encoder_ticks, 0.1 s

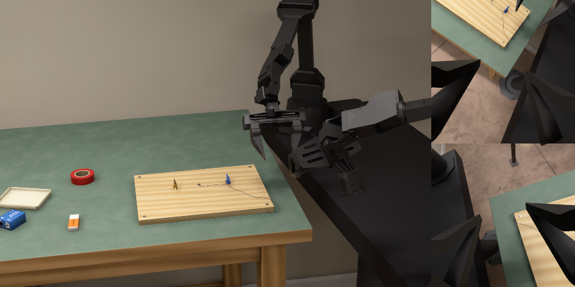R joints 55 14 99 43 28 123, 321 11 129, 12 73 -67, 99 -17 -1, 66. L joints 34 -13 122 39 45 118, 317 184 168, 16 -65 -74, -96 -27 2, 66. Camera 833 1471 836, -22 -89 -40, -97 25 -3
2670,2211,3179,2540,2368,3446,66,2440,1894,3439,2496,2554,3392,66

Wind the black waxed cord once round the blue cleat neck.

done
